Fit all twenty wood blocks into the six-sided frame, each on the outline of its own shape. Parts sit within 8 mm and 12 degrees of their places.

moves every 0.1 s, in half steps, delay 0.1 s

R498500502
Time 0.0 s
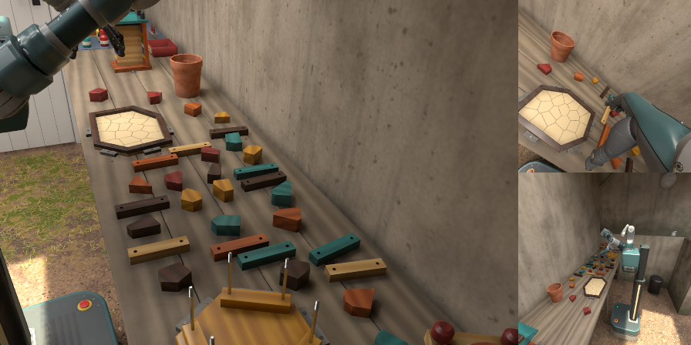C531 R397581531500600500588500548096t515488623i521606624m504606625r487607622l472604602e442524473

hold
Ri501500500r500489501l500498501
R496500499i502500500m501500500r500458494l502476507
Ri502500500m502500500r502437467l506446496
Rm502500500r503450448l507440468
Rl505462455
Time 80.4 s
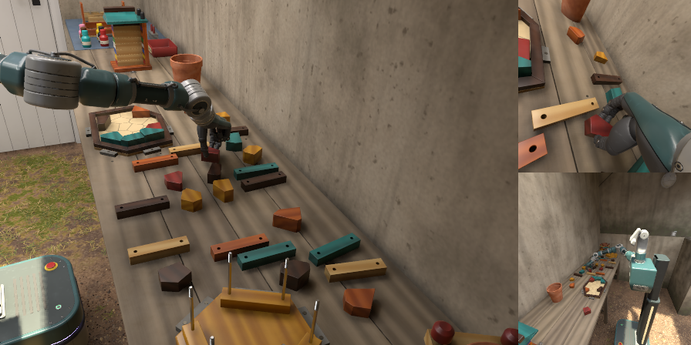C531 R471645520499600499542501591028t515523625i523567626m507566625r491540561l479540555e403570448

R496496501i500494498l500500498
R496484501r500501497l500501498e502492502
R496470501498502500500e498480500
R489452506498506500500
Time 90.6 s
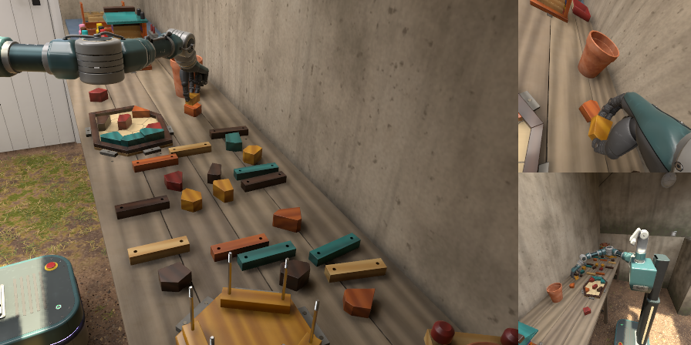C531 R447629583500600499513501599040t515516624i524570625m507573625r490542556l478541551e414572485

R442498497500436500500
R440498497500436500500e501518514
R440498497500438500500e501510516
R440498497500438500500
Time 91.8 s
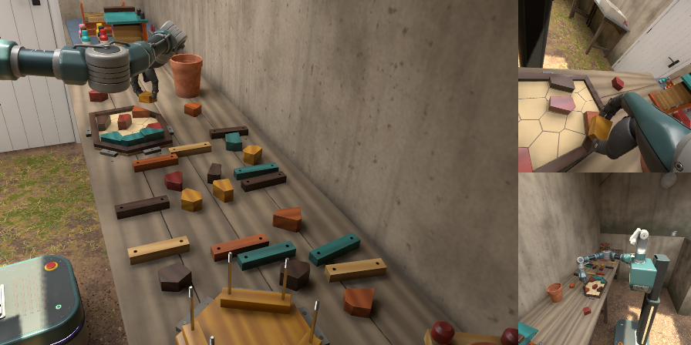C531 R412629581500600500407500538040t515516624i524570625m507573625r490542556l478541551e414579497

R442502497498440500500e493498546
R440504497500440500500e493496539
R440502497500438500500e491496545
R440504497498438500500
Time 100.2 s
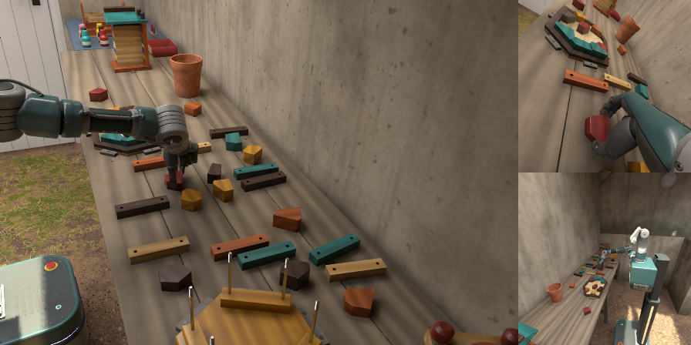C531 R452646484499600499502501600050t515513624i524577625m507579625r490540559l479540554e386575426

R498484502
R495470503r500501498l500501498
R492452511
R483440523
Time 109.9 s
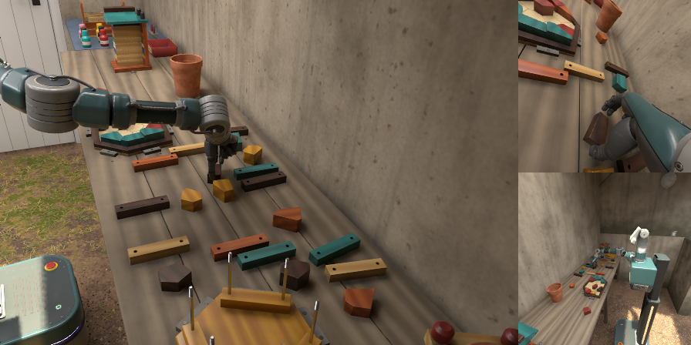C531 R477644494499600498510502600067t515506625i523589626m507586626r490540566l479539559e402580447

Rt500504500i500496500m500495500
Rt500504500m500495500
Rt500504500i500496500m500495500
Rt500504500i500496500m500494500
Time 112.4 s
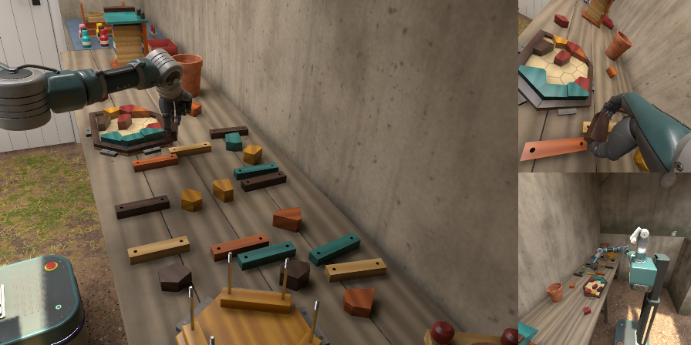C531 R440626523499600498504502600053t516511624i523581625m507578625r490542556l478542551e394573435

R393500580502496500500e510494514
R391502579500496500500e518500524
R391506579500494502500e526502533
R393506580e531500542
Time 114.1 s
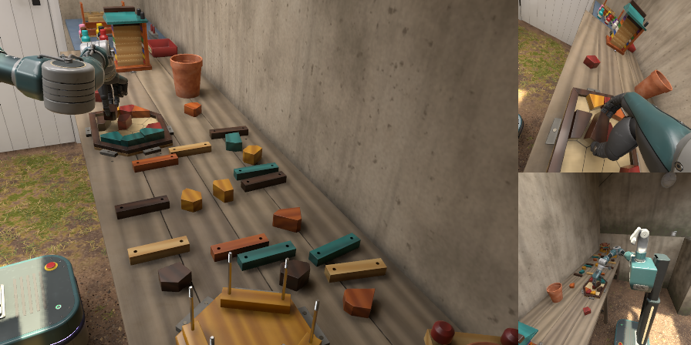C531 R390633560499600499496501600053t516511624i523581625m507578625r490543556l478542551e407575457

R498508502
R498508502
R498508500
R496508501
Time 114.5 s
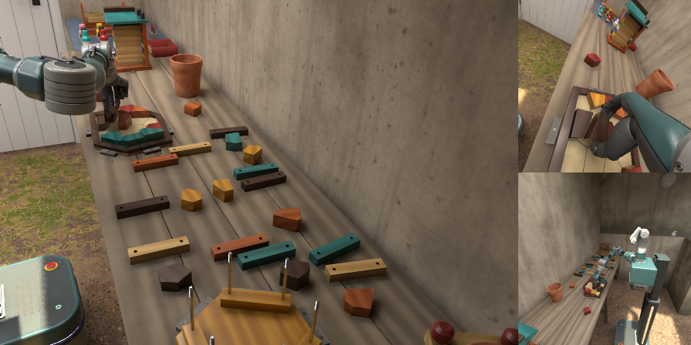C531 R390635560499600499496501600053t516511624i523581625m507578625r490543556l478542551e408576457

R496508501
R496508501
R498508502
R498508502
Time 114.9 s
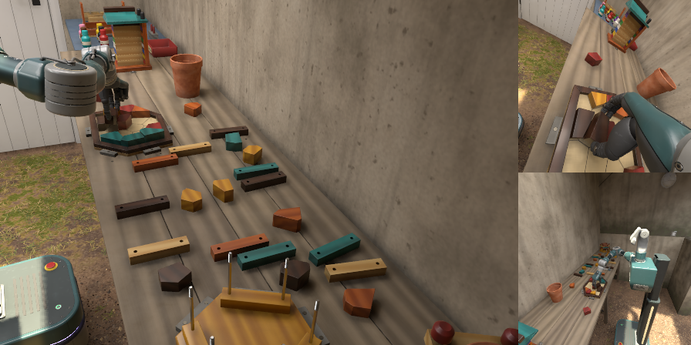C531 R390637560499600499496501600053t516511624i523581625m507578625r490543556l478542551e408577457

R498508502t499510499m499493498
R498506502
R498506502
R496506501
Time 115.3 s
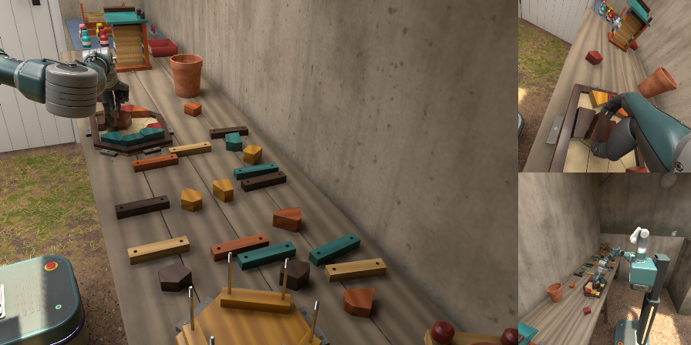C531 R390638561499600498496501600053t515510624i523580625m506577625r490543556l478542551e408578458

R496506501
R498504502
hold
Rt501511500i500496500
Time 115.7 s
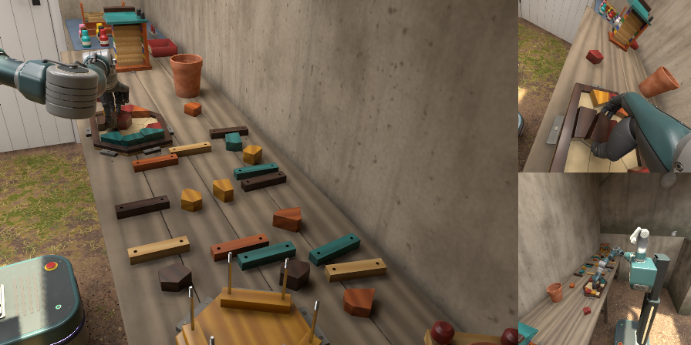C531 R390639561499600499496501600053t515510624i523580625m506577625r490543556l478542551e408578458

hold
hold
Rt500506500i500498500m500497500
Rt500500499i500500499m500499500
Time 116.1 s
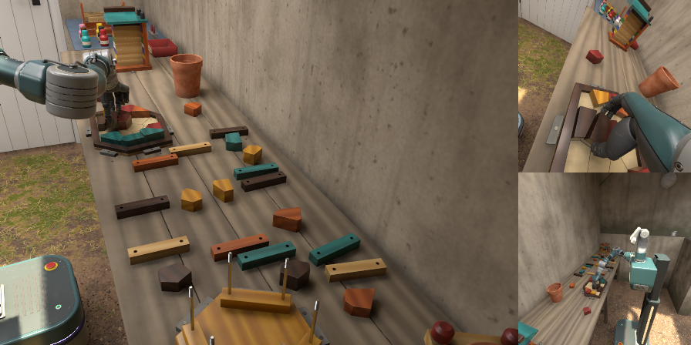C531 R390639561499600499496501600054t515510625i523580626m506577625r490543556l478542551e408578458

Rt500499500i500501500m500501500
Rt500498500i500502500m500502500
Rt500498500i500503500m500503500
Rt500498500i500503500m500503500
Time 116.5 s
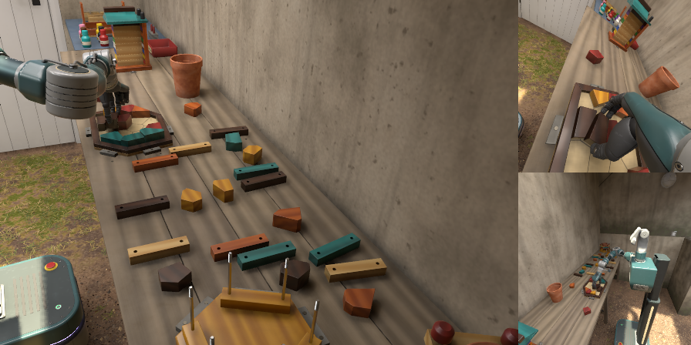C531 R390639561499600499496501600058t515508624i523582625m506579625r490543556l478542551e408578458

Rt500499500i500503500m500505500r500499502l500499501
Rt500501500r500498506l501498505
Rm500503500r500499504l500498504
Rr500499503l501498506
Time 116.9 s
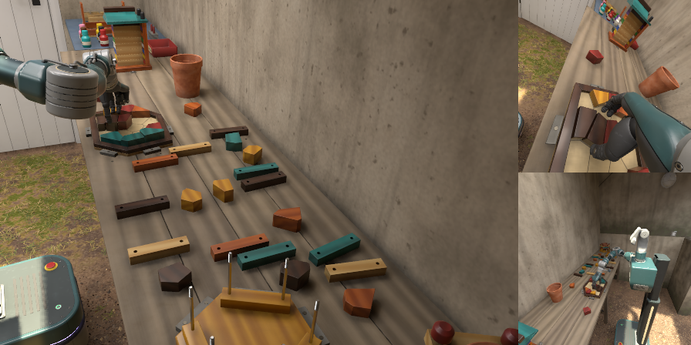C531 R390639561499600499496501600063t515507624i523585625m506584625r490541560l478540554e408578458

Rt500501500r500498504
Rl501500504
Rl500500502
R496492501t500495500i500505500m500506500r500500502
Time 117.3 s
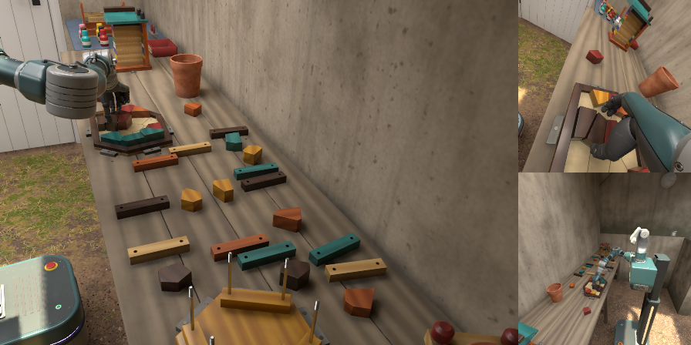C531 R390639561499600499496501600062t515508624i523585625m506585625r490539564l479539559e408578458

R496482501r500501501e501484496
R501470504500504498500r500501501
R510464510500508498500
R528468522500518500500
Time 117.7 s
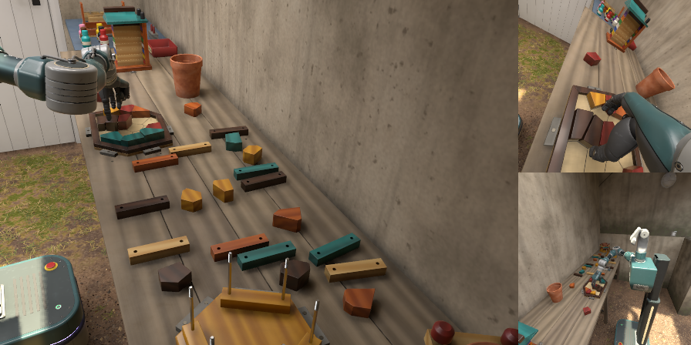C531 R391634561500600499499501600072t515503624i524590625m506590625r490540566l479539559e408575458

R554480539500530500500
R579490556500540500500
R597494567500546500500e519496563
R608496573500548500500
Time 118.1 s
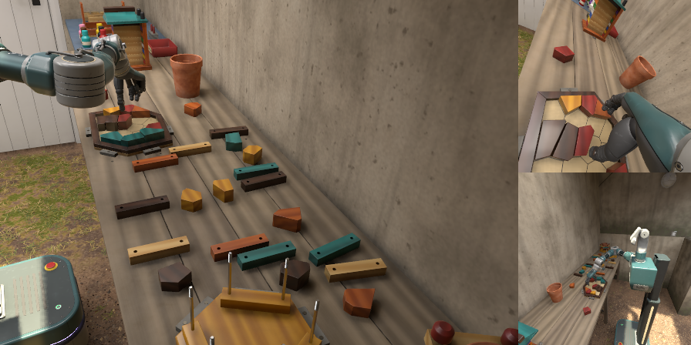C531 R407631572499600498526502597072t515503624i524590625m506590625r490540566l479539559e411574468

R612496576500548498500
R610500576500548498500
R610502576500548498500e509506595
R604504573500548498500e503500592
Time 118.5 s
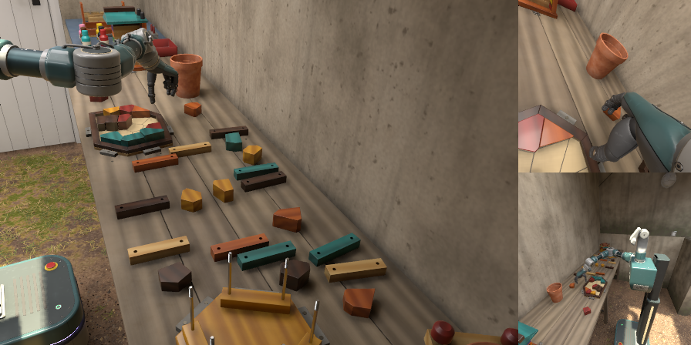C531 R431632588498600498557502582072t515503624i524590625m506590625r490540566l479539559e414575486

R595506567501546496500e497502591
R576512553501538496500e493506578
R549518534500528498500e493516560
R525520517500518498500e494516533
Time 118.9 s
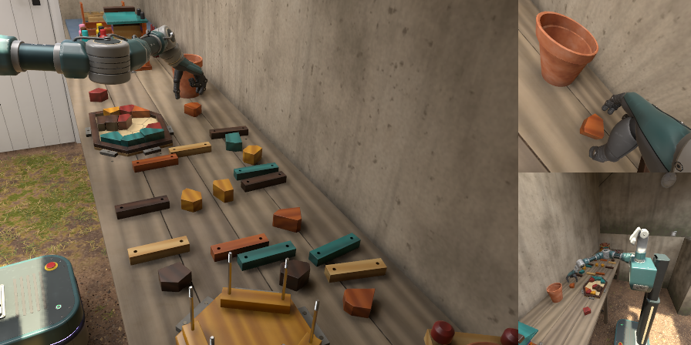C531 R448634599499600499577502563072t515503624i524590625m506590625r490540566l479539559e413576502

R509518506e497514518
R502514502e499506508
Re499504504
hold
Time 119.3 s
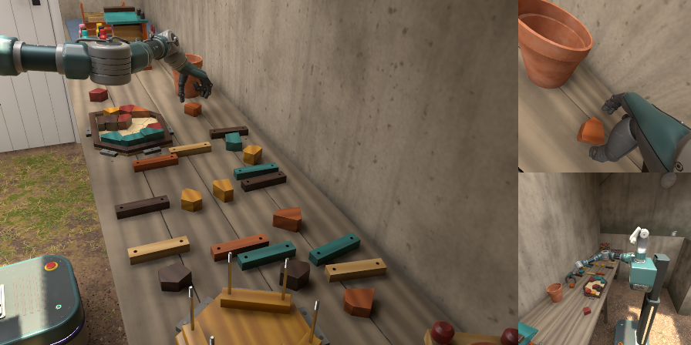C531 R450637600499600499580501561072t515503624i524590625m506590625r490540566l479539559e413578504

hold
R496500499
R496504499t500505500i500495500m500495500
R496510499
R496518501t500505500i500495500m500495500
R498526502t500505500i500495500m500495500
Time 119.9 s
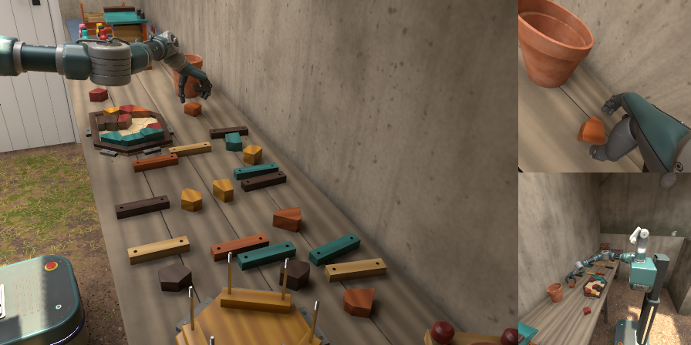C531 R450639600500600499579501561064t515507624i523586625m506586625r490540566l479539559e413579504

R498530502i500495500m500495500
R496524501t500504500i500495500m500495500
R496514501t500504500i500495500m500495500
Rt500504500i500495500m500495500
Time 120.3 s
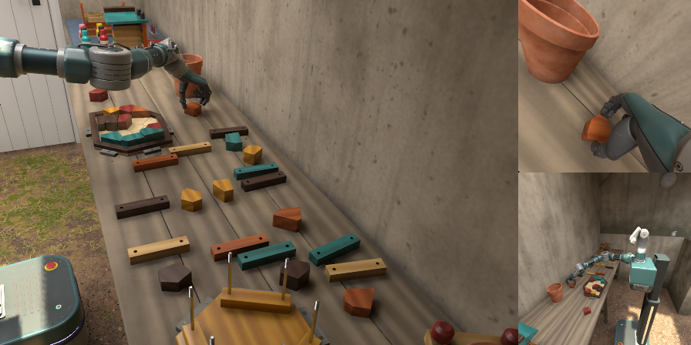C531 R449644600499600499579501561054t515511624i523580625m506581625r490540566l479539559e413581505

Rt500504500i500495500m500495500
Rt500504500i500495500m500495500
Rt500501500i500499500m500499500
Rt501506499i500498499m500499499r500500499l500500499
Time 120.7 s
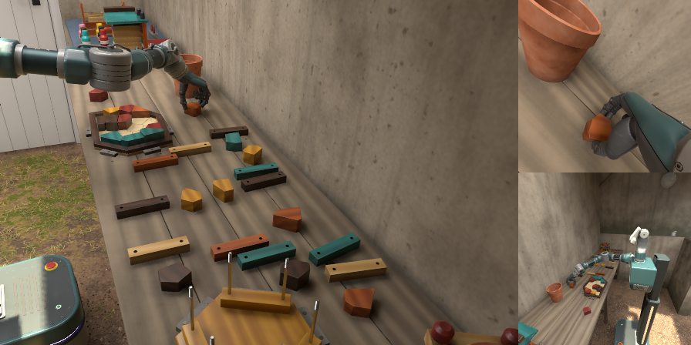C531 R449645600500600499579501561047t515513625i524575626m506576626r490540566l479539559e412582505

Rt501511499i500497499m500497499r500500497l501500497
Ri500496499
Rt500511499i499494500m500495499r500500497l501501497
Rt500510499m500494499r500500497l501501497
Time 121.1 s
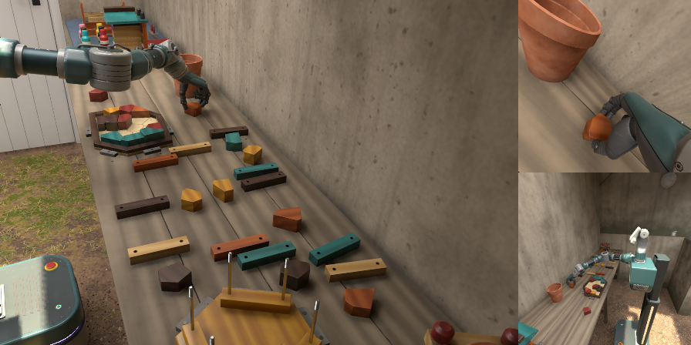C531 R449645600500600499579501561046t515516624i524576625m506576625r490540562l479539556e412582505

hold
Ri500494499r500500497l500500498
hold
Rr500501497l500500498
R498492500
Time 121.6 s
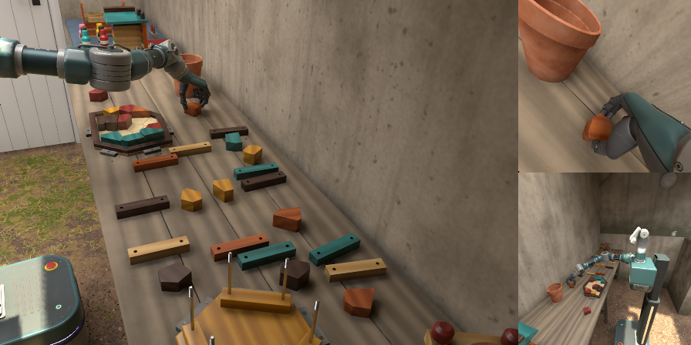C531 R449645600500600499579501561045t515515624i524575625m506576625r491540558l479540553e412582505

R498480500
R493462497500502500500m500495499r499501499l500501499
R486446489500504500500
R471438472500510500500e508462471
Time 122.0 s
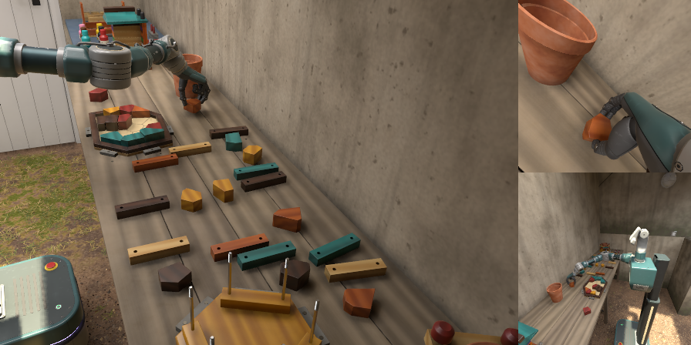C531 R449639599499600499580501560045t515515624i524575625m506576625r490541557l479541552e413580504

R452440450500518500500r500502499l500501499
R432454430500522500500
R419474413500526500500
R410490406500528502500e500490433
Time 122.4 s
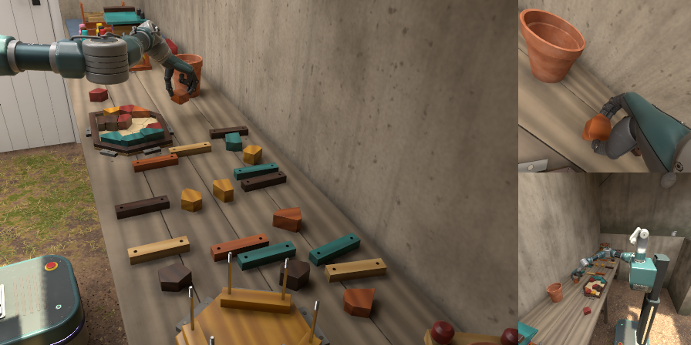C531 R438629588500600500587500549045t515515624i524575625m506576625r490543556l478542551e414573494

R406498403498528502500
R404502403498528502500
R404504403498528502500
R411506408498528502500e494504456
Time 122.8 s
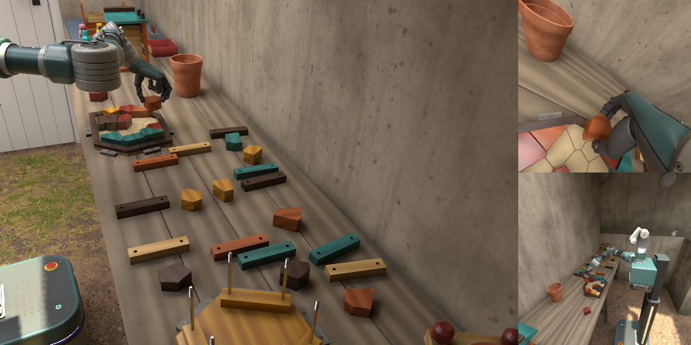C531 R417628565500600500596500528045t515515624i524575625m506576625r490543556l478542551e413573477

R420508418498526502500e496500467
R435512435498522502500
R456516455498516502500
R474518477500510502500
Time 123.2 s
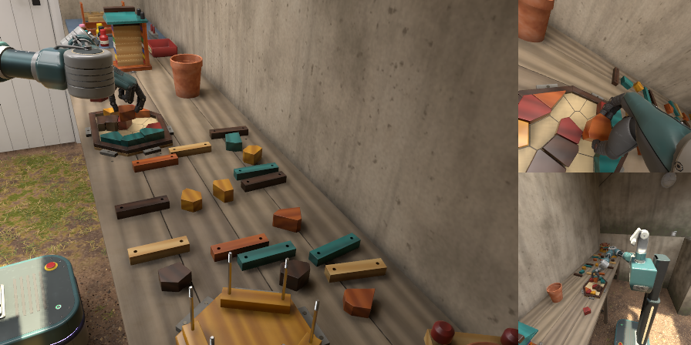C531 R403630550499600500599501512045t515515624i524575625m506576625r490543556l478542551e412574472

R487518492
R494512497498502500500
R496504499498500500500
hold
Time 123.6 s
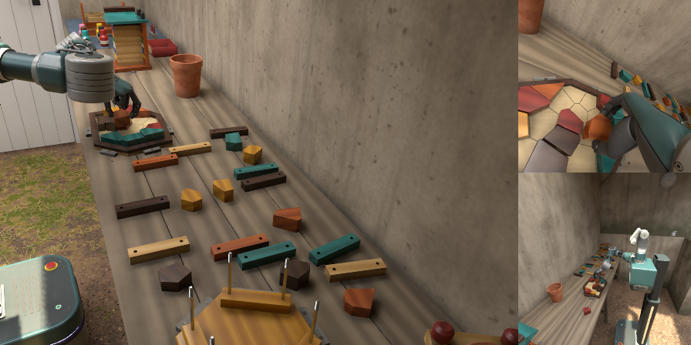C531 R402632549499600500599501510045t515515624i524575625m506576625r490543556l478542551e412576472

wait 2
R498506502
R500514502
R498518500
R496518499
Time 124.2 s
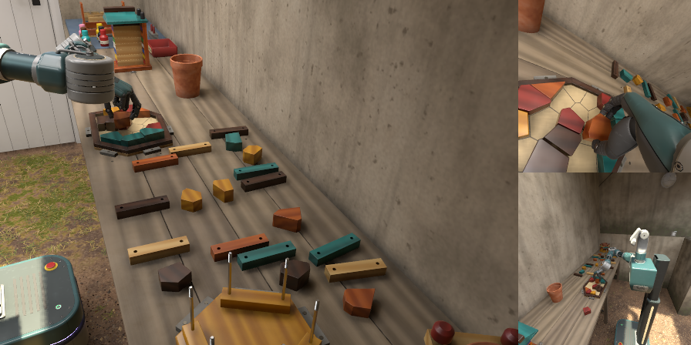C531 R402634549499600500599501511045t515515624i524575625m506576625r490543556l478542551e412577472

R494516499
R494512501
R494510501
R496512501
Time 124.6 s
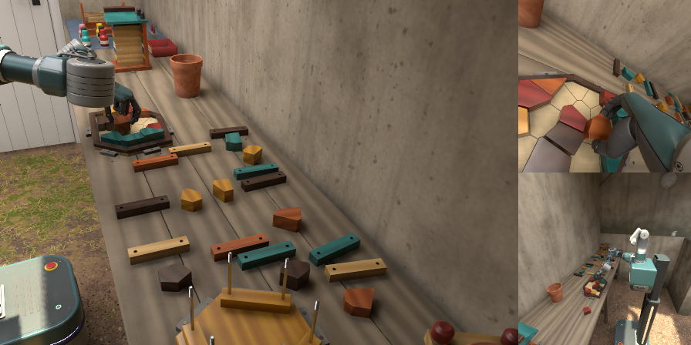C531 R402637549499600500599501510045t515515624i524575625m506576625r490543556l478542551e412579473

R498514500
R498514500
R498512502
R498510502t502511499
